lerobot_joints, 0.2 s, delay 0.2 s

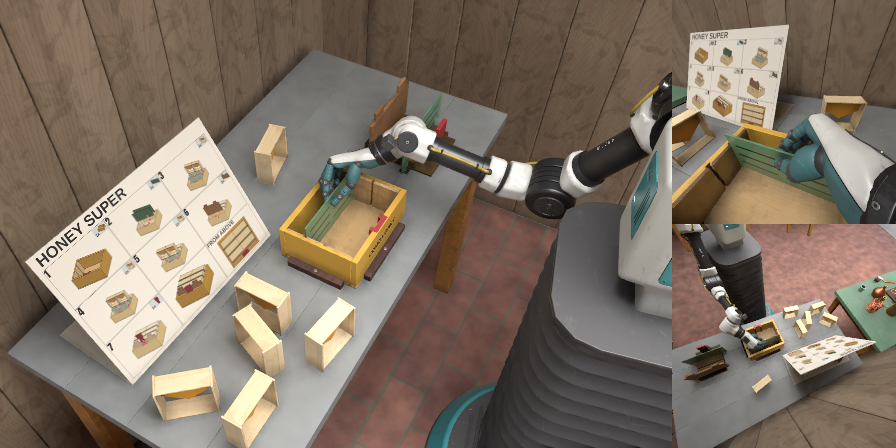R joints 22 10 81 41 -54 12, 609 -185 103, 18 63 -76, 98 -14 11, 0, tips 15 40 124, 20 54 125, 5 53 124, -12 51 122, -27 50 109. Torso joints 402. Base. Camera 310 752 1163, 19 -62 -76, -96 -30 0
{"j1.pos": 22.4, "j2.pos": 9.6, "j3.pos": 81.2, "j4.pos": 41.4, "j5.pos": -54.1, "j6.pos": 11.5, "grip.pos": 0, "thumb_x.pos": 15.2, "thumb_y.pos": 40.0, "thumb_z.pos": 123.8, "index_x.pos": 20.4, "index_y.pos": 53.6, "index_z.pos": 125.4, "middle_x.pos": 4.6, "middle_y.pos": 53.0, "middle_z.pos": 124.4, "ring_x.pos": -12.3, "ring_y.pos": 50.9, "ring_z.pos": 121.5, "little_x.pos": -26.6, "little_y.pos": 50.0, "little_z.pos": 108.7, "t1.pos": 402.1, "forward.pos": 0.0, "left.pos": 0.0, "turn_left.pos": 0.0}

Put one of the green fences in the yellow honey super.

{"j1.pos": 22.3, "j2.pos": 9.5, "j3.pos": 80.4, "j4.pos": 41.8, "j5.pos": -53.4, "j6.pos": 10.8, "grip.pos": 6, "thumb_x.pos": 15.4, "thumb_y.pos": 35.4, "thumb_z.pos": 124.1, "index_x.pos": 19.8, "index_y.pos": 58.2, "index_z.pos": 125.6, "middle_x.pos": 4.6, "middle_y.pos": 57.2, "middle_z.pos": 124.6, "ring_x.pos": -12.4, "ring_y.pos": 56.1, "ring_z.pos": 122.3, "little_x.pos": -27.1, "little_y.pos": 54.5, "little_z.pos": 108.7, "t1.pos": 402.1, "forward.pos": 0.0, "left.pos": 0.1, "turn_left.pos": 0.0}
